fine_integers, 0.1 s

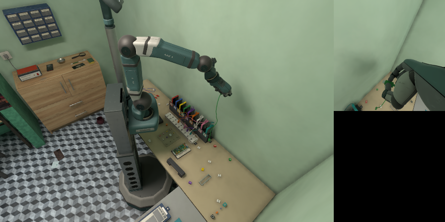R 498 -96 614, 21 32 -92, 69 -72 -9, 1, tips 18 36 106, 18 59 108, 6 45 63. Base. Camera 74 -774 1249, 12 68 -73, 99 -16 1
49792,-9644,61436,-26774,-10507,-4739,76,1828,3630,10603,1826,5884,10792,624,4528,6317,0,0,0

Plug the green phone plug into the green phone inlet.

49788,-9652,61441,-26778,-10508,-4736,0,2100,5858,9048,2378,3685,9004,625,4537,6319,0,0,3
